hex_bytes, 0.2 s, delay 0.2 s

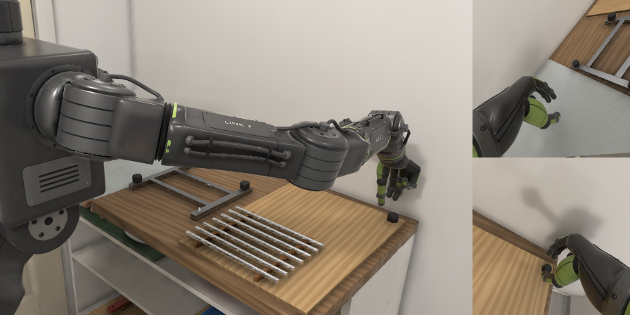R 377 460 946, 0 100 -1, 73 1 69, 35, tips 15 21 125, 24 72 125, 7 71 125, -10 40 66, -21 39 60. L -300 422 1248, 0 100 -1, -89 0 -46, 28, tips 15 -25 125, 24 -68 126, 6 -69 126, -10 -40 66, -21 -39 59. Base. Camera 524, 1 37 93, 100 -4 0

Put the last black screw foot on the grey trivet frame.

8008008008008008009F38008008008008008007F78118008008008008008008007FD7FC803800800800B478008008008008008008008008008008008008008008007FD8047FF
